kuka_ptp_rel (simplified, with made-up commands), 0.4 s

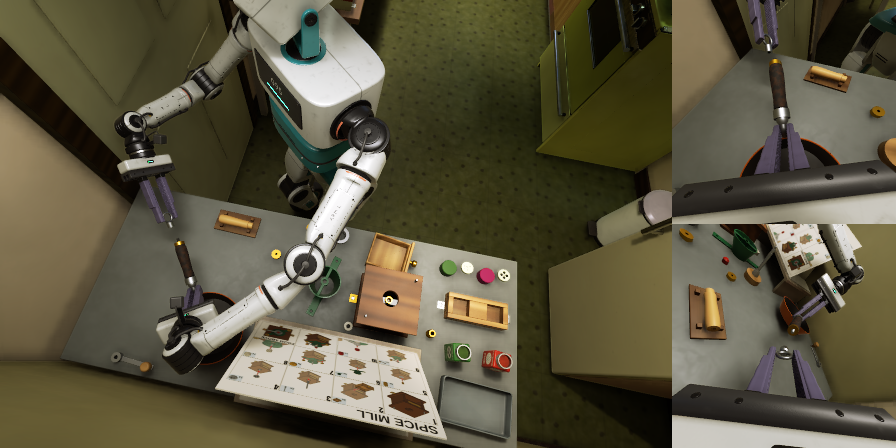R joints 35 21 -28 91 -101 69 -92, 541 3 954, 20 85 -48, 77 17 62, 30. L joints 74 29 -69 32 -68 95 -102, 580 223 913, -16 -65 -74, -97 23 0, 11. Torso joints 383. Base. Camera 408 559 1866, -25 -28 -93, -82 57 5

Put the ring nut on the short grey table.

R: PTP_REL {A1 9.72, A2 -1.47, A3 -5.30, A4 -4.03, A5 -9.25, A6 11.67, A7 38.35}
R: GRIP(0.2)
L: PTP_REL {A1 0.08, A2 0.05, A3 0.01, A4 0.10, A5 0.01, A6 0.06, A7 0.11}
L: GRIP(0.2)
SET_torso({t1 -1.1})
